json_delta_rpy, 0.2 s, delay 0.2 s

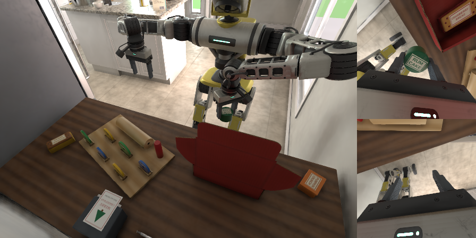R 312 -298 1053, 0 0 -100, 0 -100 0, 80. L 300 111 953, 0 0 -100, 76 -65 0, 58. Base. Camera 890 247 1519, -59 -38 -71, -49 87 -6

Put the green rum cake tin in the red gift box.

{"left": {"grip": 0.50}, "base": {"forward": 0.0, "left": 0.0, "turn_left": 2.5}}
